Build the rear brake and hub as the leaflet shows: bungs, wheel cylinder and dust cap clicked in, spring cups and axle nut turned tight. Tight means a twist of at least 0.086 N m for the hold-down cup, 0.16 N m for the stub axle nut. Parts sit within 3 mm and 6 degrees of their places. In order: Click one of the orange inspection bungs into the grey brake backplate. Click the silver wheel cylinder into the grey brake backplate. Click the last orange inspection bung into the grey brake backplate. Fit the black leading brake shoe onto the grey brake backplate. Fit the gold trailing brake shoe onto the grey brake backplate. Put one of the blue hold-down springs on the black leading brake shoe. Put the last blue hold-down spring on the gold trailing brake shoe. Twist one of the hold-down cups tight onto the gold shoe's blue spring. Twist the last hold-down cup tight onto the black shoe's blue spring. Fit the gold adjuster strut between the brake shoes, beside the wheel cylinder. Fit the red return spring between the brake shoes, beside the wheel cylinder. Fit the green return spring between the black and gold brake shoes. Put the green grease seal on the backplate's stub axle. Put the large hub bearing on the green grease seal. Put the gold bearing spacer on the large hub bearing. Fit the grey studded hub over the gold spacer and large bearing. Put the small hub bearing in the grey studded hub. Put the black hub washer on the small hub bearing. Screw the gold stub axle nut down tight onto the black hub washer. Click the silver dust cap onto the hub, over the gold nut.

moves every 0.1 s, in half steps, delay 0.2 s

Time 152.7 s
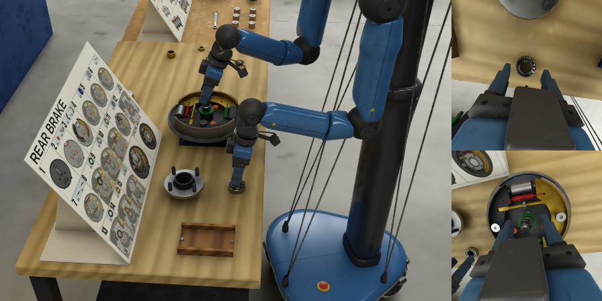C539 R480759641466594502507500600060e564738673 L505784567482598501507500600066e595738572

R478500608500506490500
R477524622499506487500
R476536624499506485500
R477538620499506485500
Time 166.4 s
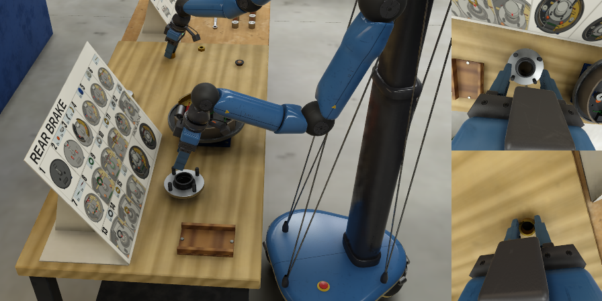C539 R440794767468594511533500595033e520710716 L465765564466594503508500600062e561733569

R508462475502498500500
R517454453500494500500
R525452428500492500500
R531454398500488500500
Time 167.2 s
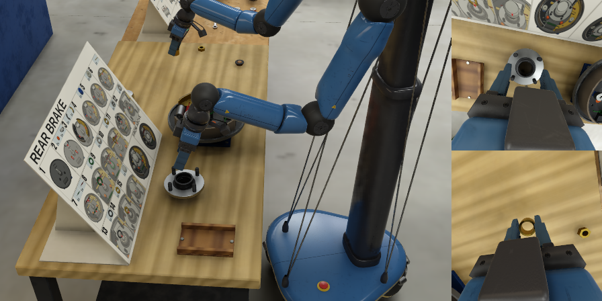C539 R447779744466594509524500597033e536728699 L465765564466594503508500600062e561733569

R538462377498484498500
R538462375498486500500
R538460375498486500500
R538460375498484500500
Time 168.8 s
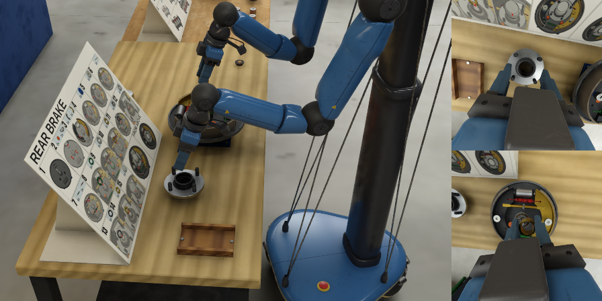C539 R479748642466594495483500599033e560737672 L465765563466594503508500600062e561733569

R500510498
hold
hold
hold
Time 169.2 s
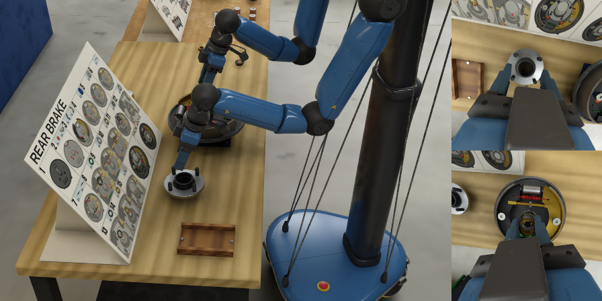C539 R480751639467594493481500598033e562737672 L465765564466594503508500600062e561733569

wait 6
R500512500
R500528500
R502538500
R502542500
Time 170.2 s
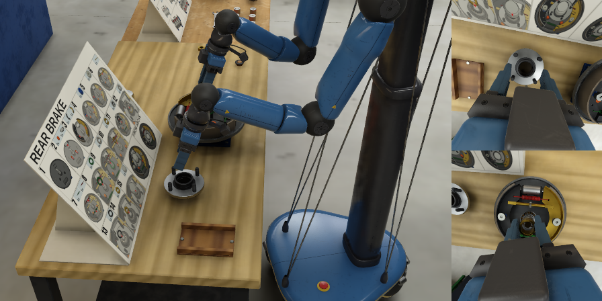C539 R480752639466594493481500598033e562738673 L465765564466594503508500600062e561733569

R502534500
R502522500
R500510500
R500502500
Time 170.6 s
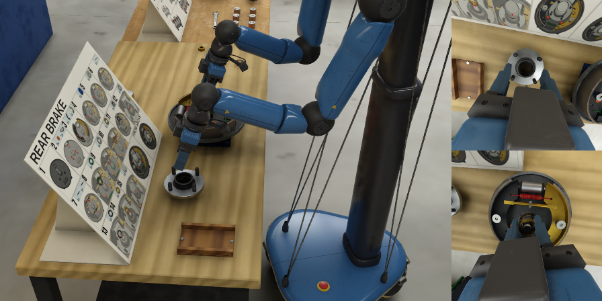C539 R480761639467594493481500598033e566738674 L465765564466594503508500600062e561733569

hold
hold
R500512500
R500524500
R500522500
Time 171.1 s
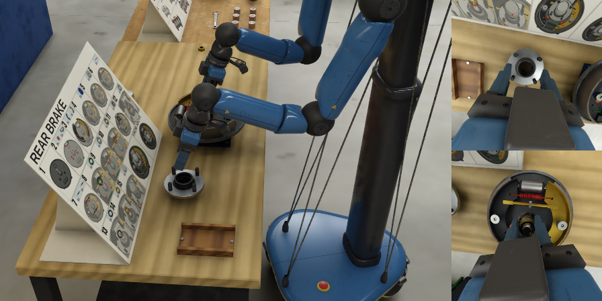C539 R480762639466594493481500598033e566738675 L465765564466594503508500600062e561733569

R502514500
hold
hold
hold
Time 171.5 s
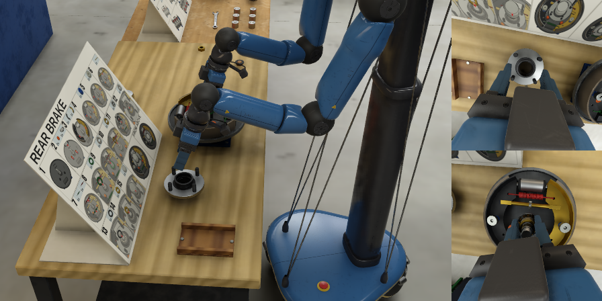C539 R480767639466594493481500598033e568738675 L465765564466594503508500600062e561733569

R500502500500500500510
R500500500500500500509
hold
hold
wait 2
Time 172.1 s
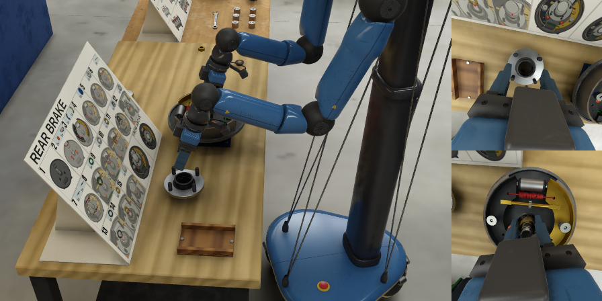C539 R480767639466594493481500598041e568738675 L465765564466594503508500600062e562733569

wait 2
R500482500 L500516502500500500508
R500462500 L501532504500498500500
R500442500 L501534504
R499432504 L500526502
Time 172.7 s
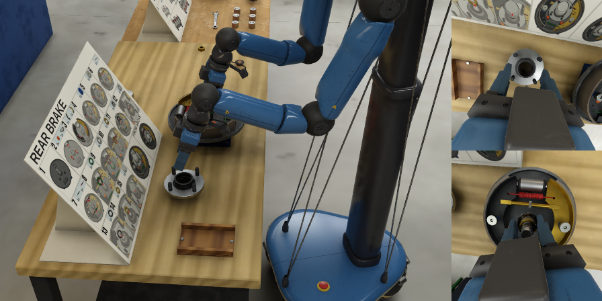C539 R480765639466594493481500598042e567738675 L465766564466594503508500600062e562733569

R493438529501504496500 L500518500
R487456559502510492500 L502510498
R482486590502518490500 L500504500
R478510616503522488500
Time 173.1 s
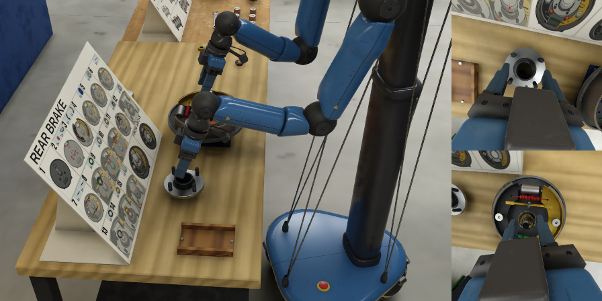C539 R480752641467594494482500598042e562738673 L465772564466594502507500600070e563733570

R476526626501522486500
R476532626501522486500
R477532620501522488500
R479532610500520490500
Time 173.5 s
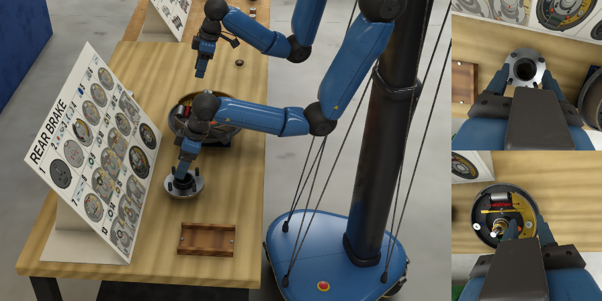C539 R475753664475597499497501600042e557737676 L465773564466594502507500600070e563733570

R481530592502518490500
R485528575502514492500
R491528549501510496500
R496526528500506498500
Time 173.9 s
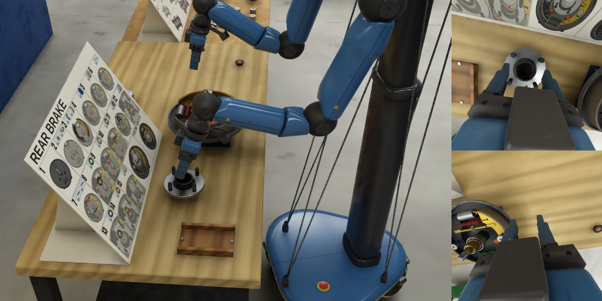C539 R470760688484599501512501599042e552736680 L465773564466594502507500600070e563733570

R499516512
R500506502
hold
hold
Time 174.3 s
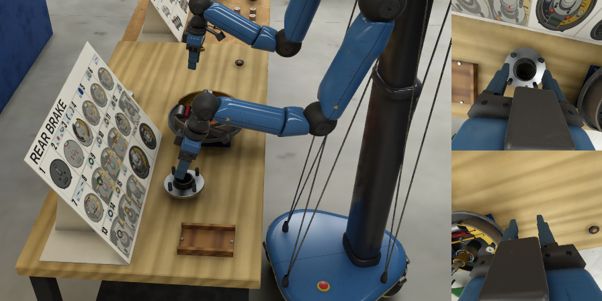C539 R469765696486599502517500599042e551735682 L465773564466594502507500600070e563733570

L500520500500494500500
L500538498500488500500
L500542498
L500534500
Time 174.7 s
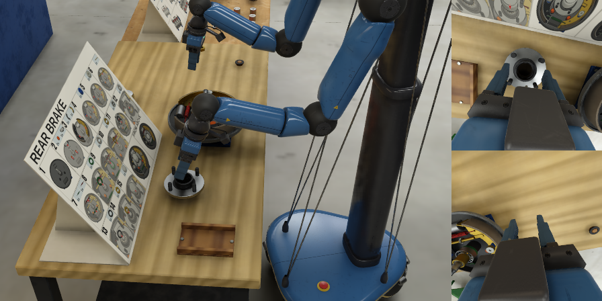C539 R469765696486599502517500599042e551735682 L465775564466594502506500600070e564733570

L502526500
L502516500
L500508500
hold
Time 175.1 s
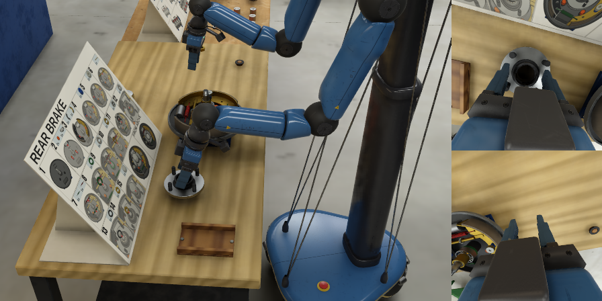C539 R469765696486599502517500599042e551735682 L465783564466594501502500600070e565734570

L500498500
hold
hold
hold
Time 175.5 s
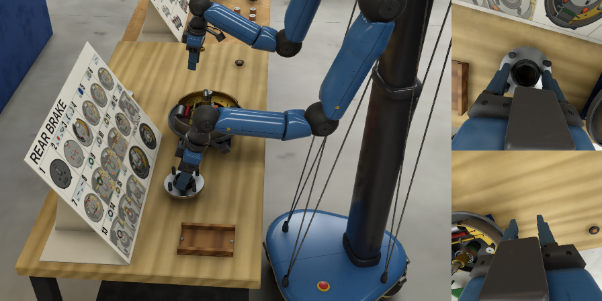C539 R469765696486599502517500599042e551735682 L465784564466594501502500600070e565734570

L500500500500500502460
L500500500500500502460
L500500500500500500460
L500498500
L500498500500500500460
L500498500500500500490
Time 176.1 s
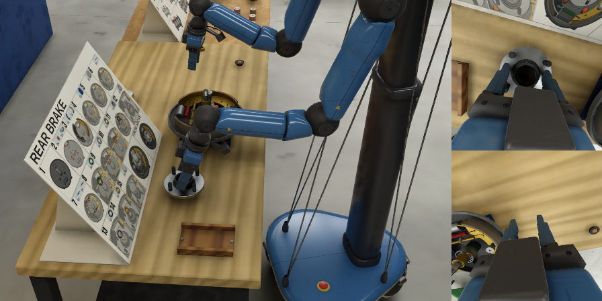C539 R469765696486599502517500599042e551735682 L465784564465594500502500600065e565734570

L500498500500500500490
L500498500500500500490
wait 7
L500496498
hold
hold
L500486500
L501470504
L503442523
L510422547
